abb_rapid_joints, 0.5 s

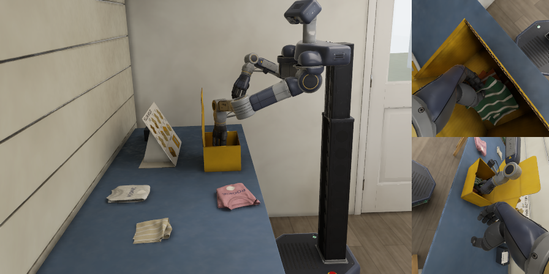R joints 101 73 -69 120 -82 89 125, 331 -344 273, 17 -26 -95, 38 91 -18, 45, tips 15 17 124, 21 76 126, 4 77 125, -13 77 121, -27 79 109. L joints -3 69 -91 62 -108 75 156, 452 -51 65, 4 54 -84, 0 84 54, 1, tips 16 -42 122, 20 -58 124, 4 -59 124, -13 -56 122, -28 -57 109. Torso joints 636. Base. Camera 495 1920 728, 2 -96 -29, -100 -1 -4
T_ROB_R: MoveAbsJ [100.8,72.9,-69.5,120.4,-82.1,88.7,124.6], vmax, fine, tool0;
T_ROB_R: g_MoveTo 44.9;
T_ROB_R: Set_thumb [15.2,16.7,124.2];
T_ROB_R: Set_index [21.3,76.4,125.5];
T_ROB_R: Set_middle [3.7,76.8,125.1];
T_ROB_R: Set_ring [-12.7,77.4,121.4];
T_ROB_R: Set_little [-27.4,79.2,109.0];
T_ROB_L: MoveAbsJ [-3.0,69.1,-91.0,62.4,-108.1,74.7,155.9], vmax, fine, tool0;
T_ROB_L: g_MoveTo 1.5;
T_ROB_L: Set_thumb [15.8,-42.1,121.8];
T_ROB_L: Set_index [20.3,-58.0,124.4];
T_ROB_L: Set_middle [4.1,-59.1,124.3];
T_ROB_L: Set_ring [-12.6,-55.8,122.1];
T_ROB_L: Set_little [-27.6,-57.4,109.0];
Set_torso [636.1];
Set_base [0.0,0.0,0.0];

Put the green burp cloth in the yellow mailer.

T_ROB_R: MoveAbsJ [100.8,72.9,-69.5,120.4,-82.1,88.7,124.7], vmax, fine, tool0;
T_ROB_R: Set_thumb [15.4,17.2,124.2];
T_ROB_R: Set_middle [3.7,76.9,125.0];
T_ROB_R: Set_ring [-12.7,76.9,121.4];
T_ROB_R: Set_little [-27.4,79.4,109.0];
T_ROB_L: MoveAbsJ [-8.1,68.1,-91.5,57.1,-109.0,73.0,155.8], vmax, fine, tool0;
T_ROB_L: g_MoveTo 0.0;
T_ROB_L: Set_thumb [16.2,-46.6,120.3];
T_ROB_L: Set_index [21.0,-54.6,123.1];
T_ROB_L: Set_middle [4.2,-57.7,123.7];
T_ROB_L: Set_ring [-12.6,-56.0,121.9];
T_ROB_L: Set_little [-27.5,-58.0,109.0];
Set_base [0.0,-0.1,0.0];
